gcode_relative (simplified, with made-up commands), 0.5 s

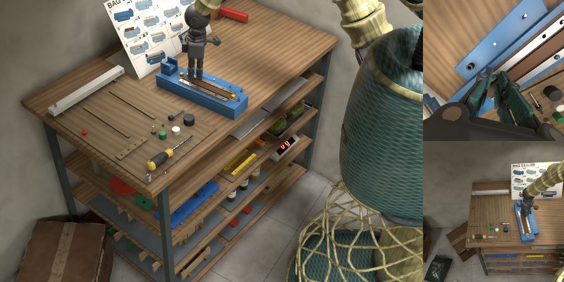R 633 -430 83, 5 0 -100, 5 100 0, 15. Base. Camera 601 1130 1276, -1 -71 -70, -100 1 0

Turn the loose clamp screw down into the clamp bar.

G91 G1 X-4.1 Y7.5 Z-0.6 A-0.1 B0.0 C62.4 S14.6
